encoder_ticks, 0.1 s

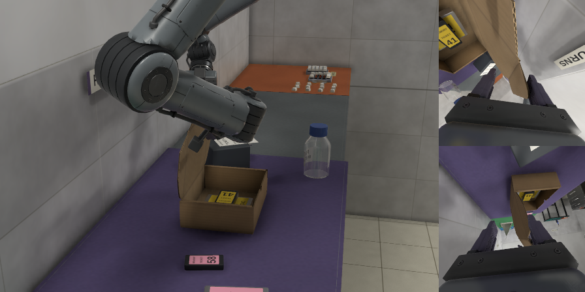R joints 60 32 -91 44 -75 43 -20, 455 -224 203, -33 69 -64, -90 -43 0, 66. L joints 30 42 -113 118 52 -25 -30, 310 14 253, 69 -60 -40, 61 18 77, 66. Torso joints 786. Base. Camera -318 1109 640, 44 -83 -33, -88 -47 0
2730,2413,1015,2550,1189,2534,1817,66,2391,2525,761,3385,2645,1766,1702,66,786,0,0,2048

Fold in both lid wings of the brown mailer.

2730,2413,1015,2550,1189,2533,1817,66,2442,2565,778,3420,2516,1720,1853,66,786,0,0,2048
